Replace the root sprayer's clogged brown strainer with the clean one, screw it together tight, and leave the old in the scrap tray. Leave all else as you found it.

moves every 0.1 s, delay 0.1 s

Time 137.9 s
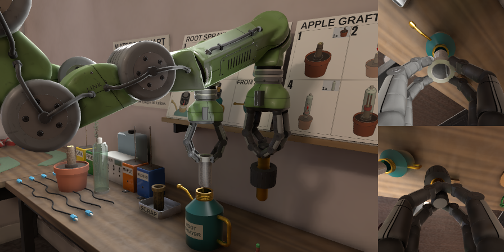C509 R541545431500600500581500442000t520497645i518506645m482504645r482495645e477502392 L509556465500600500600500492023t520519645i518480645m482480645r482520645e433504450

L497506500i502541475m502540476r502459476
L497509500i502541475m502540476r502459476
L498512500i502541475m502540476r502459476
L498515500i502541475m502540476r502459476
L498520500i502541475m502540476r502459476
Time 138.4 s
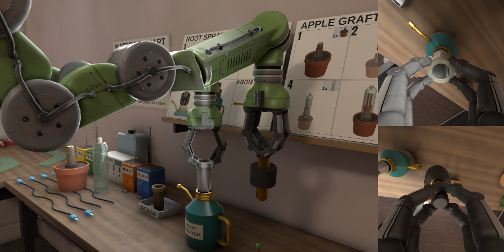C509 R541545431500600500581500442000t520497645i518506645m482504645r482495645e477502392 L508561465500600500600500492023t520519645i518480645m482480645r482520645e433507450

L498523500i502541475m502540476r502459476
L498525500i502541475m502540476r502459476
L498525500i502541475m502540476r502459476e500507501
L498521500i502541475m502540476r502459476
L498514500i502541475m502540476r502459476
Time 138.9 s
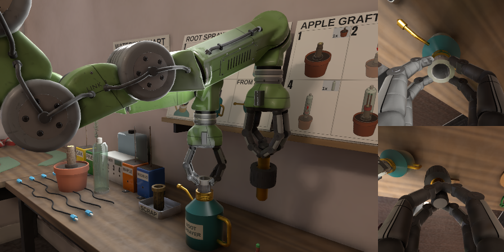C509 R541545431500600500581500442000t520497645i518506645m482504645r482495645e477501392 L508573465500600500600500492023t520519645i518480645m482480645r482520645e432512450

L498507500i502541475m502540476r502459476
L498502500t499479491i502533483m502532484r502467484
Lt499493497i501512496m501512496r501488496
Lt500501500i500500501m500500501r500500501
Li500499500m500499500r500501500
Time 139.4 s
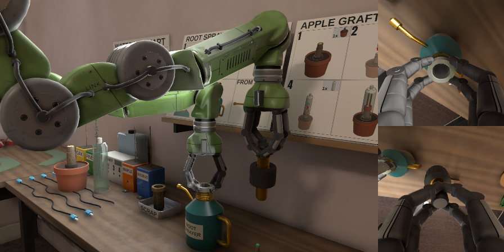C509 R541545431500600500581500442000t520497645i518506645m482504645r482495645e477501392 L509577465500600500600500492023t520519645i518480645m482480645r482521646e432513450

Lt500501500i500498501m500498500
Lt499501499i500497500m500498499r500501499
Lt499506500i500492501m500494500r500505499
Lt499514501i500484502m500487501r500512500
Lt498516501i500484501m500485501r500514500
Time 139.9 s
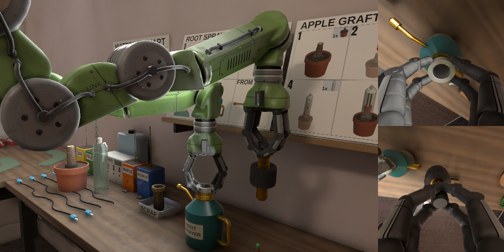C509 R541545431500600500581500442000t520497645i518506645m482504645r482495645e477501392 L508577465500600500600500492031t520523645i518477645m482476645r482525646e432514450

Lt499509501i500492501m500491501r500508501
R498498500500500499500 Lt499501501i500498500m500497501
hold
L497497500m500501500r500499500
L496486499503500498500i500501500
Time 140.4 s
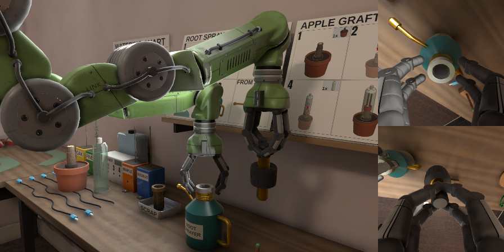C509 R541545431500600500581500442000t520497645i518506645m482504645r482495645e476502392 L508578465500600500600500492055t518535647i518464647m482464647r482536647e432514450

L494476498507501495500
L489474494515503490500
R497498499 L484478491522505485500
L481484488528509482500
L479489487533513480500t500503500i500498500m500497500r500502500
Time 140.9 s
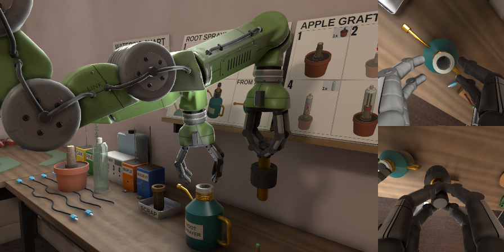C509 R541545431500600500581500442000t520497645i518506645m482504645r482495645e476502392 L505568463514597519598488487054t518535647i518465647m482465647r482535646e420523442

L479497486537516479500t500508500i500492500m500492500r500508500
L480503486538518478500t500514500i500486500m500487500r500513500
L481510486539520476500t500517500i500483500m500483500r500517500
L481515486539520474500t500518500i500481500m500481500r500519500
L482521486536520474500t500517500i500481500m500481500r500519500
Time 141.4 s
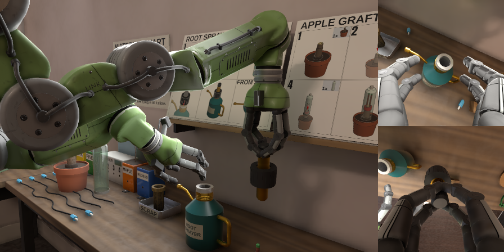C509 R541545431500600500581500442000t520497645i518506645m482504645r482495645e477502392 L497566458558555560580474446079t518548647i518453647m482454647r482546647e385547432

L483525486531520477500t500516500i500482500m500482500r500518500
L484529486524519484500t500510500
L486533487519518490500t500506499i500494499
L487534489515517495500
L488534492512515498500
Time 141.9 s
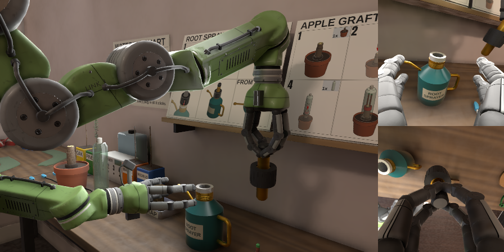C509 R541545431500600500581500442000t520497645i518506645m482504645r482495645e477502393 L490577451587501549549487414123t518569647i518430647m482430647r482570647e362558436

L491528495509512499500
L494520497506508499500
L497510498503505499500
L498503499
hold
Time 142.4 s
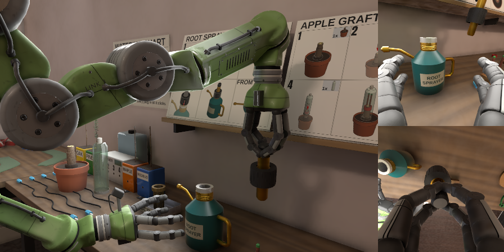C509 R541545431500600500581500442000t520497645i518506645m482504645r482495645e477502392 L486590448595493532532500405124t518570646i518430646m482430647r482570647e358560436

L499500500
hold
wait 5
R496498501500502500500
R494498504499506501500
R490497509499511501500
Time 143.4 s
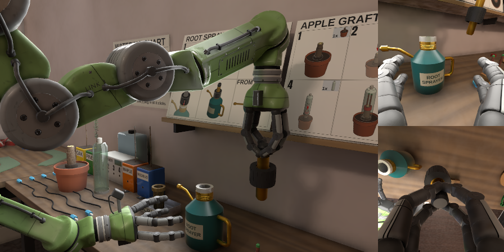C509 R540545432500600500580500440000t520497645i518506645m482504645r482495645e477502393 L486590448595493531531500405124t518570646i518430646m482430647r482570647e358560436

R486497514499515502500
R481497518498521503500
R477496522498526504500
R474496526497530504500
R473496528497533504500
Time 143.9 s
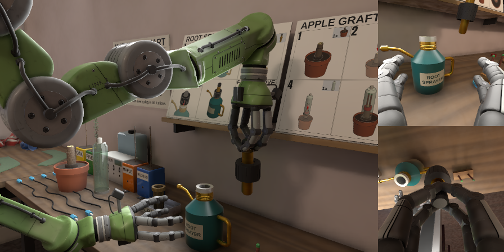C509 R532544441494600497553501415000t520497645i518506645m482504645r482495645e475501397 L486590448595493531531500405124t518570646i518430646m482430647r482570647e358560436

R472497528497534504500
R472496528497534504500
R471498527497533505500
R473498526497532505500
R476499523498529504500
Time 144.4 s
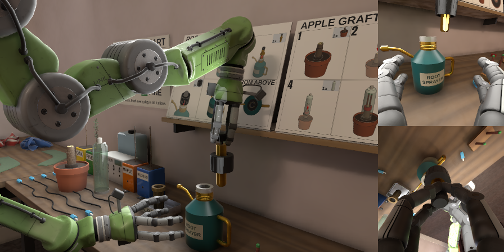C509 R517543456485599497494496400000t520497645i518506645m482504645r482495645e473499404 L486590448595493531531500405124t518570646i518430646m482430647r482570647e358560436

R480499519498524503500
R484499514499518502500
R488499510499513502500
R493499505500508501500
R497499502
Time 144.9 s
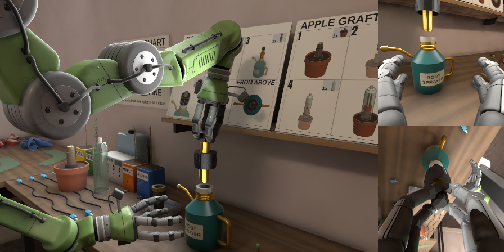C509 R508543464480598500460492409000t520497645i518506645m482504645r482495645e470500408 L486590448595493531531500405124t518570646i518430646m482430647r482570647e358560436

R498499500500501500500
hold
hold
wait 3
R500499498 L500499499
hold
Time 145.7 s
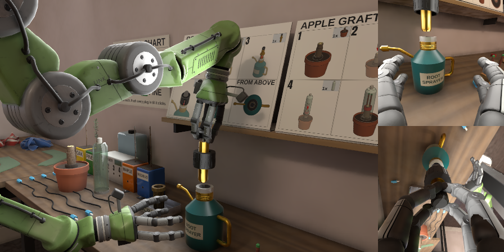C509 R508543465480598501458492410000t520497645i518506645m482504645r482495645e470500409 L486590448595493531531500405124t518570646i518430646m482430647r482570647e358560436

hold
hold
R498501499500500499500 L498504503500499502500
R498503499 L498509507499498504500
R499506499500500499500e499503500 L502517514497497508500e501499500
R499509499500500499500e499504500 L508522521497497510500e511499498
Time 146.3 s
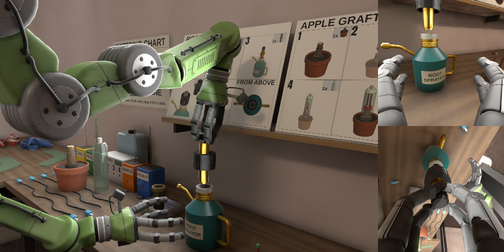C509 R508544464480598501458492410000t520497645i518506645m482504645r482495645e470501408 L486592449595496532532500405124t518570646i518430646m482430647r482570647e358560436

R499512499500500499500e499508500 L518521523497497509500
R499515500e499509500 L527517522498497507500
R500519499 L533511518
R500523499 L534506515
R499525499 L530503512
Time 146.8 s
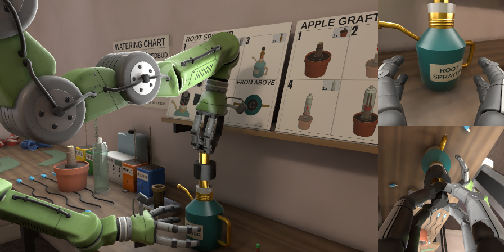C509 R508551464481598501458493410000t520497645i518506645m482504645r482495645e469505408 L497602460593509537537501407124t518570646i518430646m482430647r482570647e371561436

R498525499 L523502509499500501500t500496501i500503501m500502500r500498500
R498520499 L512501505t500490501i500509501m500508500r500492500
R498513499 L504500502t500487500i500512500m500511500r500489500
R498506499 Li500511500m500511500r500489500
R498502499i500460469m500461469r500539469 Lt500494499i500510499m500510499r500489499
